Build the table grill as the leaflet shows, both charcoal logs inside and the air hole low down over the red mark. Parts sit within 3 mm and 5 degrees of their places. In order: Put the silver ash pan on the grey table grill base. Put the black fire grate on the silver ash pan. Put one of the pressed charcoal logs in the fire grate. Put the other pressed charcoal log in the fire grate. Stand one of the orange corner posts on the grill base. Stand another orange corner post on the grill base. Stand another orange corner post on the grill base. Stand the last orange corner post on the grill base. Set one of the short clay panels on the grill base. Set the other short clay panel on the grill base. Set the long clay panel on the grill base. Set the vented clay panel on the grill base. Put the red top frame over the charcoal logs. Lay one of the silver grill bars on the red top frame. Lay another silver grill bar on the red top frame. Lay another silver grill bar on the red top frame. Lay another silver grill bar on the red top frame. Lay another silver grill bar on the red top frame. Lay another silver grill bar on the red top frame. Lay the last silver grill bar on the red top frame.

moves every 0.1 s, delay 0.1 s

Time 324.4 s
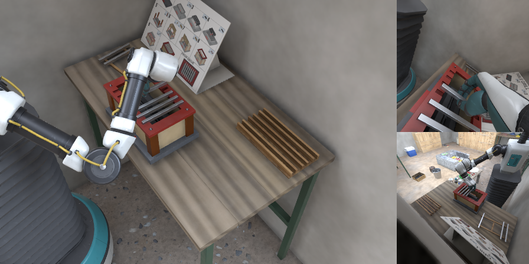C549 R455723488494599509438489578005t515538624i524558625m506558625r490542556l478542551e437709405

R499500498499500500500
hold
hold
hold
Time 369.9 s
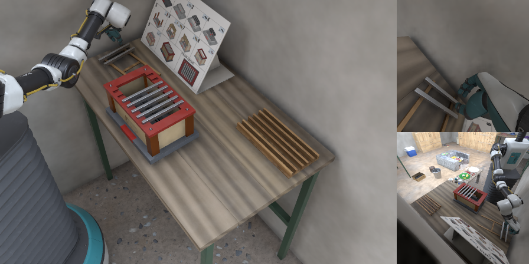C549 R416747589517596522431495572019t515529624i524564626m507564625r490540566l478539559e391704492

R490515499497498498500
R495508498
R496503498499499500500
R497501499
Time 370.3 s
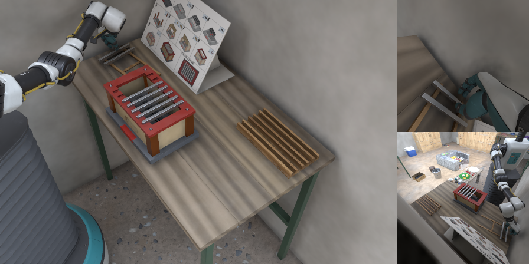C549 R412753588518596519429500570019t515529624i524564626m507564625r490540566l478539559e388703493

R498499500500500500500
hold
hold
hold
R499500499
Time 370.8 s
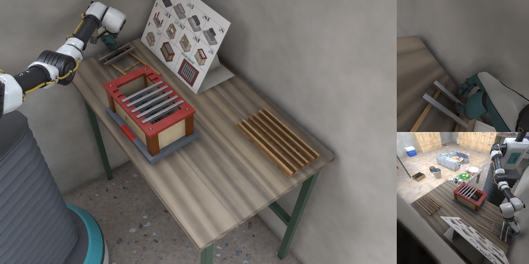C549 R412754588518597519429500570019t515529624i524564626m507564625r490540566l478539559e388703493

R498502499
R498506499
R498508499
R499508499
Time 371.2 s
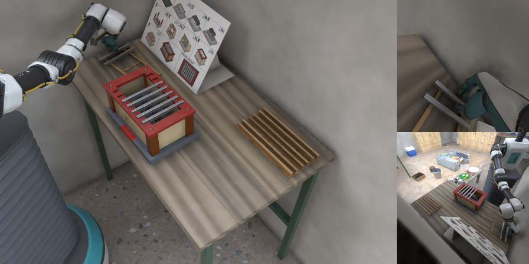C549 R411756588518597518429500570019t515529624i524564626m507564625r490540566l478539559e388703493

R499506499
R499505499
R499504499
hold
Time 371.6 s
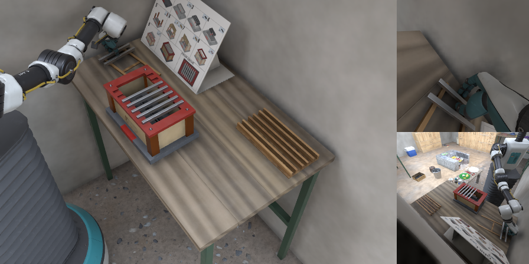C549 R412760589518597519429500570019t515529624i524564626m507564625r490540566l478539559e389702494

hold
hold
R499499499t500505500i500494500m500495500
hold
R499499499i500494499m500495500
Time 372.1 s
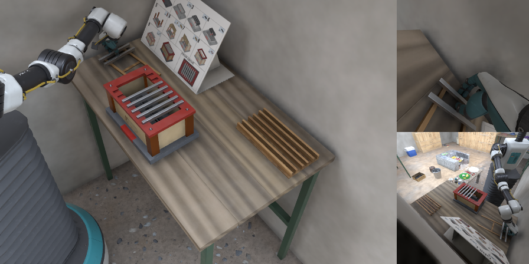C549 R412760589518597519429500570015t515532624i524561626m507562625r490540566l478539559e389701494

Rt500504500i500493499m500495500
Rt500504500i500497500m500495500
Rt500499500i499500500m500495500
Rt500504499i499498499m500498499
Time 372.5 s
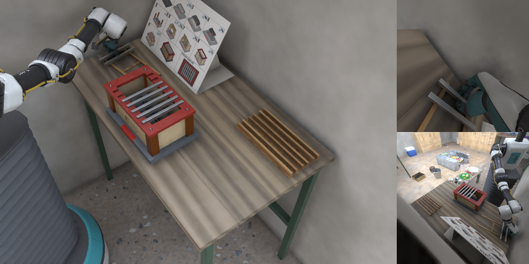C549 R412760589518597519429500570007t515534625i524557626m507557626r490540566l478539559e389701494

Rt501512496i499494498m499496497r500500498l501501498
Rt502520493i499491497m499493496r500500497
Rt502520492i498491496m499492495l501500497
Ri498490496m499491496r500500497l500500498
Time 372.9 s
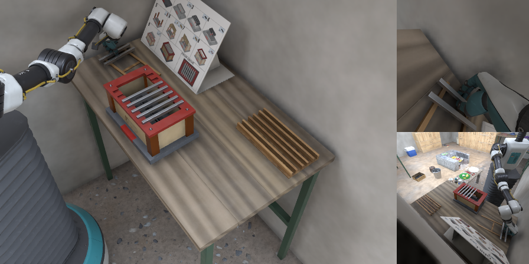C549 R412760589518597519429500570005t515536624i524556625m506556625r490540564l479540558e389701494

Rt502519493r500500497l500500498
Rl500500498
R499496499r500500497l501501498
R500488499
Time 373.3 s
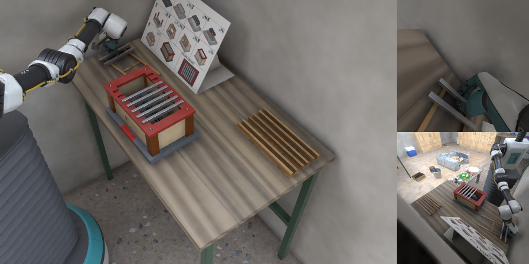C549 R412760589518597519429500570005t515536624i524556625m506556625r490540561l479540555e389701494

R504479499502502500500r500501497l500501498
R517472498505505500500
R532470497509507500500
R542469494511508500500r499501498l500501498
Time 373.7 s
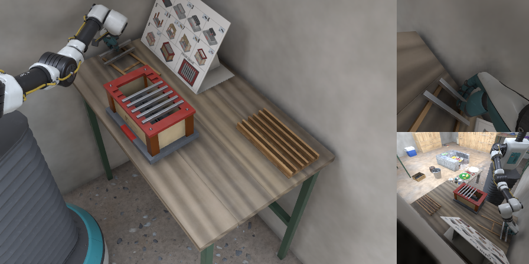C549 R415754589519596521431498572005t515536624i524556625m506556625r491541558l479541553e389704492

R544471490511509500500
R545470486511509499500
R545470482511509499500
R542470477511508499500r500502499
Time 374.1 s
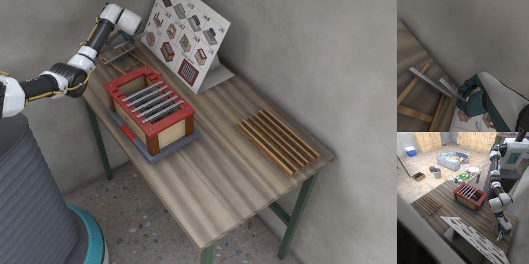C549 R434742586522592533441485579005t515536624i524556625m506556625r490542556l478542551e398710486

R541470473511507498500
R537470470510506498500
R534470467509505498500
R530470463508504497500
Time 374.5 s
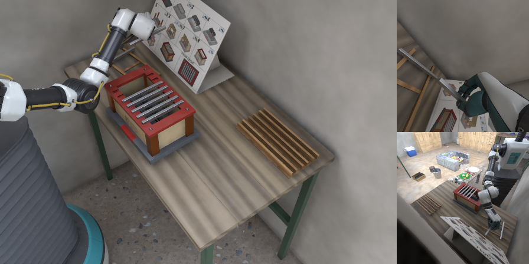C549 R452730576528585545449474582005t515536624i524556625m506556625r490543556l478542551e408717475

R526469459507503496500
R519470456506502496500
R514470453505500496500
R504473450503498496500
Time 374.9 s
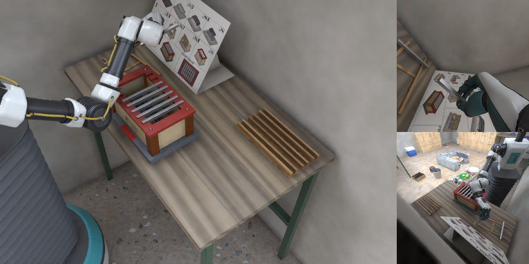C549 R464717559534578552451467581005t515536624i524556625m506556625r490543556l478542551e419721459

R495476449500495496500
R484483449496493497500
R477491451493492498500
R472501454489492500500
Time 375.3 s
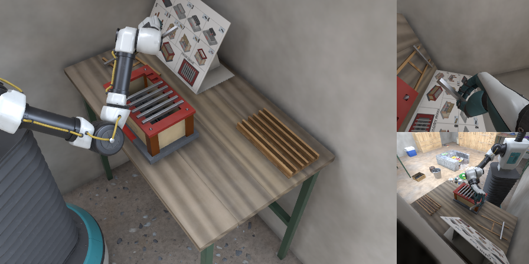C549 R464708538535576555445470578005t515536624i524556625m506556625r490543556l478542551e432719434

R470507455485492502500i497489496
R473514457483493504500
R477518459482495505500
R485519463482499506500
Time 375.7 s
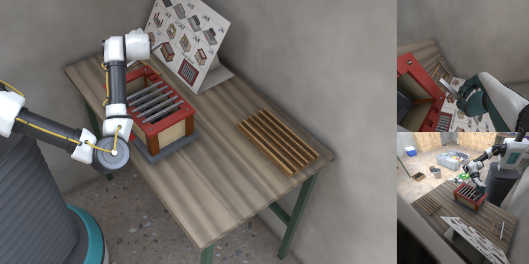C549 R452712518529586543436484575005t515536624i523556625m506556625r490543556l478542551e442706410

R492519466482501506500
R498516476486502505500
R502513485491502503500
R502508492495502502500
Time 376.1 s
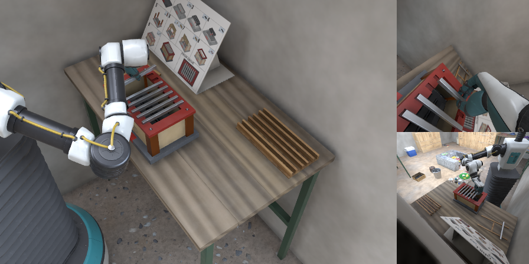C549 R448720504522595521437497578005t515536624i523556625m505556625r490543556l478542551e446692400

R501503496
R500500499
R500499500
hold
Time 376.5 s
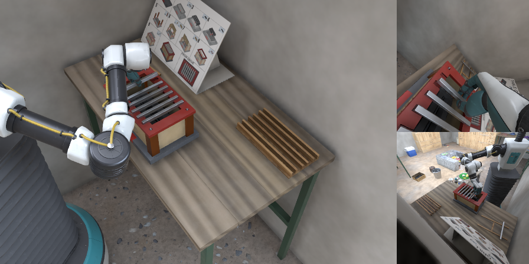C549 R449724501520597517438499579005t515536624i523556625m505556625r490543556l478542551e446690398

hold
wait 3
R498498502
hold
hold
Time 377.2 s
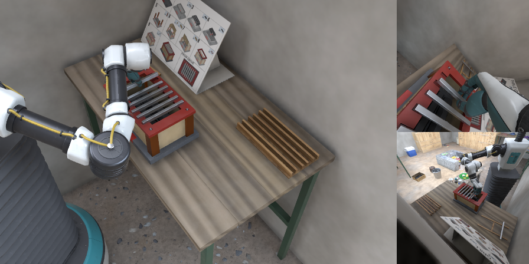C549 R449724501521596517438500579005t515536624i523556625m505556625r490543556l478542551e446690398

R499499500499500500500
hold
hold
R499500501501499502500t501519493
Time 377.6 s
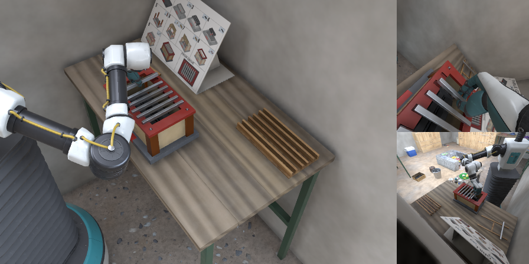C549 R449724501520597516438500579005t515536624i523556625m505556625r490543556l478542551e445693399

R498503502501498504500
R498504501
R499504501
R499503500
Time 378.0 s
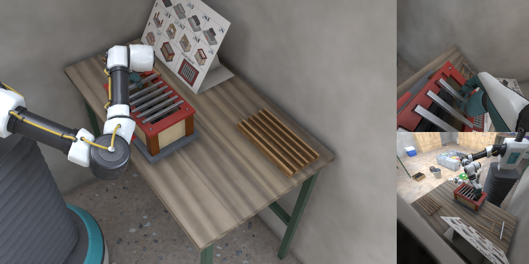C549 R449726502516597517437497578005t515536624i523556625m505556625r490543556l478542551e445694400

R498502500
R498501500
R499501500
R499502501
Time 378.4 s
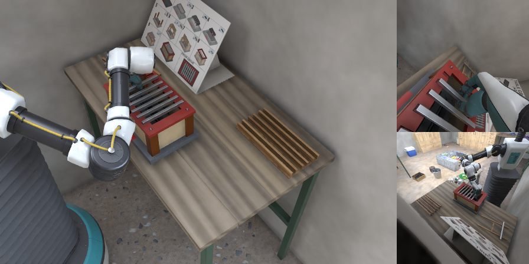C549 R449727502517597517437497578005t515536624i523556625m505556625r490543556l478542551e445695399

R499502501
R498501500
hold
hold
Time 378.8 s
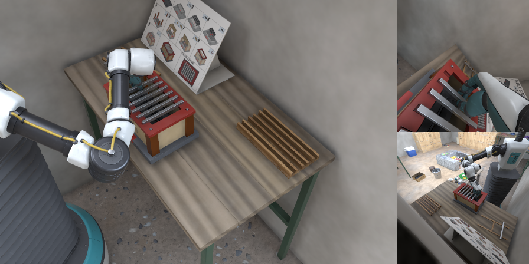C549 R449729502517597517437497578005t515536624i523556625m505556625r490543556l478542551e444696400

R499498501
hold
hold
hold
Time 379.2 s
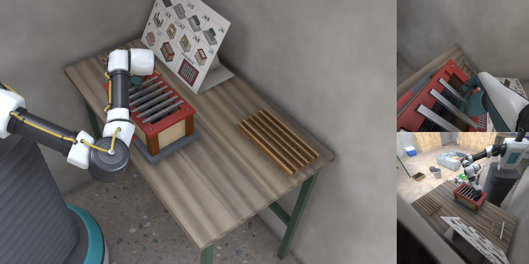C549 R449729502517597517437497578005t515536624i523556625m505556625r490543556l478542551e444697400

Rt501510497i499494498m500495498
Rt500499500i500499500m500499500
Rt500498500i500502500m500502500
R499499500t500496500i500504500m500504500
hold
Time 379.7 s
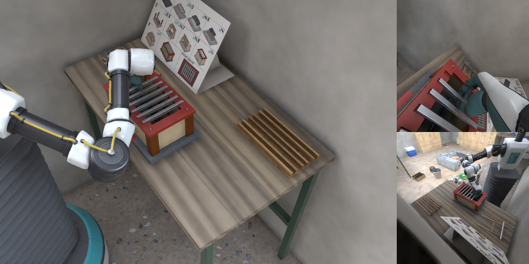C549 R449729502517597517437497578008t515534624i523557626m506557626r490543556l478542551e444697400

Rm500503500
hold
Rt500498500
hold
hold
Rt500497500
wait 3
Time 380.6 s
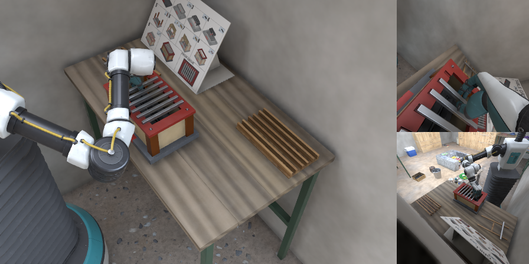C549 R449729502517597517437497578013t515532623i523560626m506561625r490543556l478542551e444697400

Rt500496501
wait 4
Rt500496502
hold
hold
R499489500t500493501i500504500m500503500r500499502l500499501
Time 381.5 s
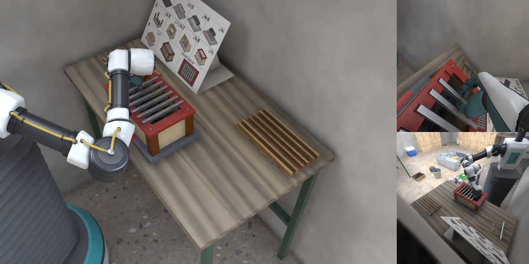C549 R449729502517597517437497578013t514532624i523560626m506561625r490543556l478542551e444697400

R498479503r500498504l500498504
R494479512500499500500t501494500r500496505l501497504
R490486521t501500500m501501500r500498506l501499505
R488492529500499499500t500504499r500500504
